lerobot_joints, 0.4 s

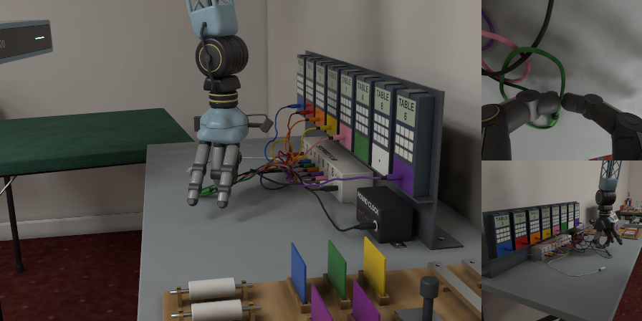R joints -2 54 -7 115 28 13 73, 618 -42 32, 0 1 -100, -23 -97 -1, 0, tips 0 -14 159, 30 124 157, 0 9 161, -30 125 157. Torso joints 629. Base. Camera 704 -1193 411, -5 96 -27, 100 4 -3
{"j1.pos": -1.5, "j2.pos": 53.7, "j3.pos": -7.1, "j4.pos": 115.2, "j5.pos": 28.5, "j6.pos": 13.1, "j7.pos": 72.6, "grip.pos": 0, "thumb_x.pos": 0.0, "thumb_y.pos": -13.5, "thumb_z.pos": 159.1, "index_x.pos": 30.3, "index_y.pos": 124.3, "index_z.pos": 156.8, "middle_x.pos": 0.0, "middle_y.pos": 9.3, "middle_z.pos": 161.3, "ring_x.pos": -30.3, "ring_y.pos": 125.0, "ring_z.pos": 156.6, "t1.pos": 628.8, "forward.pos": 0.0, "left.pos": 0.0, "turn_left.pos": 0.0}

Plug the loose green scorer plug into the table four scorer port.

{"j1.pos": -1.9, "j2.pos": 52.1, "j3.pos": -7.9, "j4.pos": 115.8, "j5.pos": 28.2, "j6.pos": 14.2, "j7.pos": 72.6, "grip.pos": 0, "thumb_x.pos": 0.0, "thumb_y.pos": -3.4, "thumb_z.pos": 153.0, "index_x.pos": 30.3, "index_y.pos": 117.6, "index_z.pos": 162.5, "middle_x.pos": 0.0, "middle_y.pos": -6.2, "middle_z.pos": 152.1, "ring_x.pos": -30.3, "ring_y.pos": 117.6, "ring_z.pos": 163.0, "t1.pos": 628.8, "forward.pos": 0.0, "left.pos": 0.0, "turn_left.pos": 0.0}
